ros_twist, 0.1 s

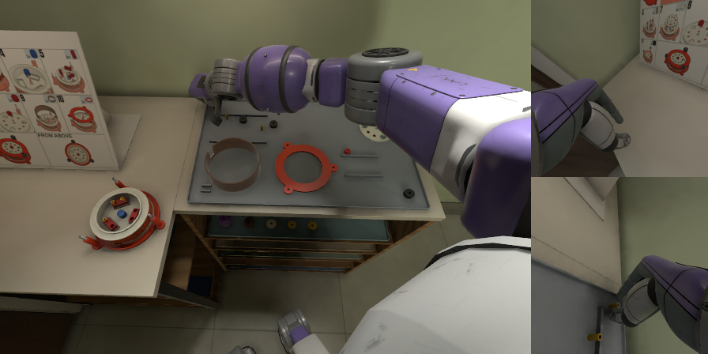R 678 -165 25, 31 -30 -90, 82 56 9, 7, tips 15 31 125, 16 63 125, 6 44 74, -10 40 66. L 511 364 133, 0 0 -100, -71 -71 0, 9, tips 15 -29 124, 15 -64 125, 7 -43 74, -10 -40 66. Base. Head -29 60. Camera 130 -33 533, 44 -25 -86, -49 -87 0

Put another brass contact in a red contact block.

right_twist: {linear: {x: 0.000, y: 0.000, z: 0.000}, angular: {x: 0.00, y: 0.00, z: 0.00}}
right_gripper: {position: 0.001}
right_thumb: {thumb_x: -0.002, thumb_y: 0.061, thumb_z: 0.000}
right_index: {index_x: 0.001, index_y: -0.057, index_z: -0.001}
right_middle: {middle_x: 0.000, middle_y: 0.000, middle_z: 0.000}
right_ring: {ring_x: 0.000, ring_y: 0.000, ring_z: 0.000}
left_twist: {linear: {x: 0.000, y: 0.000, z: 0.000}, angular: {x: 0.00, y: 0.00, z: 0.00}}
left_gripper: {position: 0.009}
left_thumb: {thumb_x: 0.000, thumb_y: 0.000, thumb_z: 0.000}
left_index: {index_x: 0.000, index_y: 0.000, index_z: 0.000}
left_middle: {middle_x: 0.000, middle_y: 0.000, middle_z: 0.000}
left_ring: {ring_x: 0.000, ring_y: 0.000, ring_z: 0.000}
cmd_vel: {linear: {x: 0.000, y: 0.000}, angular: {z: 0.00}}
head: {pan: 0.00, tilt: 0.00}
